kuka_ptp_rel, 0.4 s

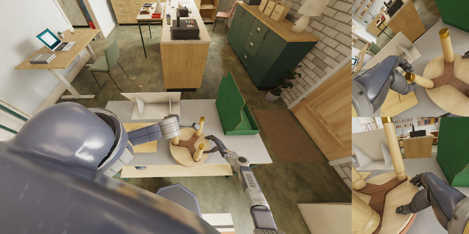R joints 31 19 -62 53 97 -36 -46, 480 29 72, -18 69 -70, 91 38 14, 86, tips 26 -3 125, 21 98 126, 5 98 125, -13 99 122, -28 99 105. L joints 80 37 -113 127 -2 -98 73, 390 218 257, 0 0 -100, -86 -51 0, 32, tips 15 -23 124, 23 -71 125, 7 -70 125, -10 -40 66, -21 -39 60. Torso joints 777. Base. Head 32 54. Camera 117 39 830, 49 31 -82, 53 -85 -1

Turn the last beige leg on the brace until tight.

R: GRIP(86.5)
L: PTP_REL {A1 1.21, A2 0.84, A3 -0.85, A4 0.15, A5 0.95, A6 1.64, A7 -0.64}
L: GRIP(21.0)
L: SET_thumb({thumb_x 0.1, thumb_y -4.8, thumb_z 0.0})
L: SET_index({index_x 0.0, index_y 6.6, index_z 0.0})
L: SET_middle({middle_x 0.0, middle_y 6.6, middle_z 0.0})
